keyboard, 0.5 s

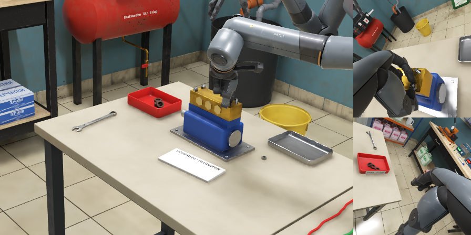R 207 525 1915, 0 100 0, -100 0 3, 96, tips 17 -13 122, 29 106 123, 6 107 125, -18 107 121. L 172 647 1465, 1 100 0, -12 0 -99, 3, tips 15 -32 107, 25 -59 109, 6 -44 69, -13 -41 61. Base. Camera 787, 2 43 90, 100 -5 0

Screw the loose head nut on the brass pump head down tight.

L> q4 z5 thumb 1 1 1 index 0 -5 0 middle 0 0 3 ring 0 1 4
